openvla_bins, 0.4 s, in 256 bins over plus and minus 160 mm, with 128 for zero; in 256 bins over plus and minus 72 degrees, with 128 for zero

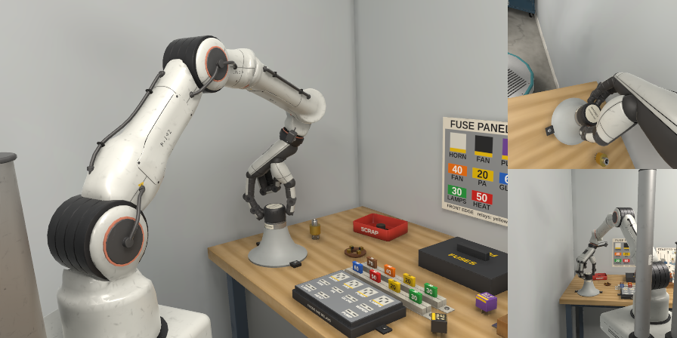R 56 111 1306, 21 96 17, -91 13 39, 62, tips 22 25 177, 33 108 178, 9 108 178, -14 57 94, -30 55 85. Base. Camera 536, -7 -97 -22

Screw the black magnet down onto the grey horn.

127 128 128 127 130 128 97 128 131 128 128 123 128 128 122 128 128 128 128 128 128 128 128 128 128
